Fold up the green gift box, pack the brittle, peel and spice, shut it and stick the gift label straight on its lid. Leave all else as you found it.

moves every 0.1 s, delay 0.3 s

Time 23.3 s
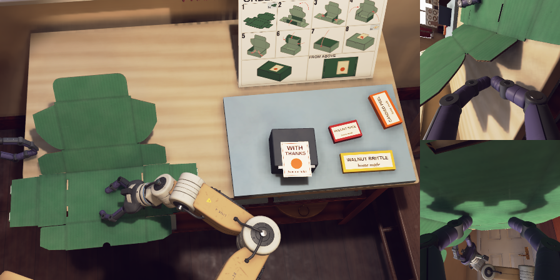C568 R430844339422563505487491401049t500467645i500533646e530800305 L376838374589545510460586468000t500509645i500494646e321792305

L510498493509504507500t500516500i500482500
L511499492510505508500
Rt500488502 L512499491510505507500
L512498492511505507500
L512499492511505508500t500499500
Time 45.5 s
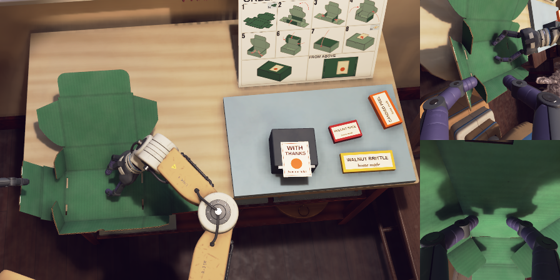C568 R431842354441581495509500400047t500473646i500536649e507783314 L385800339564573526577437488035t500526646i500474647e302756279

R536480509476523502500i500490498e498483497 L538509504502496510500
R530485511471529500500e488480500 L537512504502497509500
R528488511469530499500i500498500e478482502 L531519503502498507500
R528489511469530499500e472488506 L523527502501498505500
R528488512469531499500 L515533502501498503500
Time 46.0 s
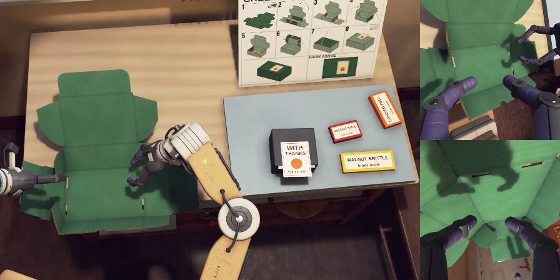C568 R451828357435575492487479403038t500474646i500528647e517776310 L406802342545583532589455492035t500526646i500474647e328743288

R526491512470531500500 L510536502
R522506515476527502500 L508536502501500501500
R518525520483523505500 L508537501500500501500
R514538522490518506500 L507537502
R509541521494515506500e502545505 L507534502500499500500
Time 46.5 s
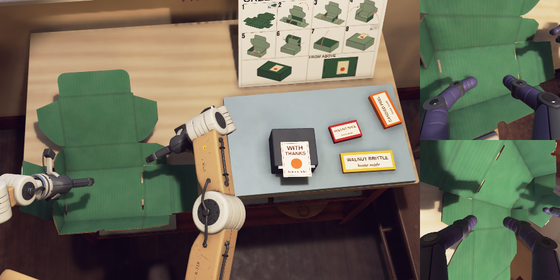C568 R467822365429570489442434453035t500474646i500526647e506770312 L419818345537587534593463494035t500526646i500474647e344746296

R504526512498509504500 L504520500
R501509503 L500506498501500500500
hold
hold
hold
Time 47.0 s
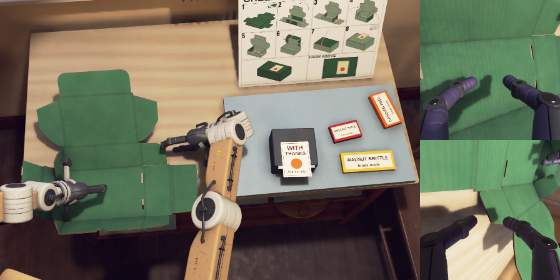C568 R474838377421562498439422487035t500474646i500526647e505789315 L423836346535587534593465495035t500526646i500474647e350756302

hold
R498500496
L498499499
hold
hold
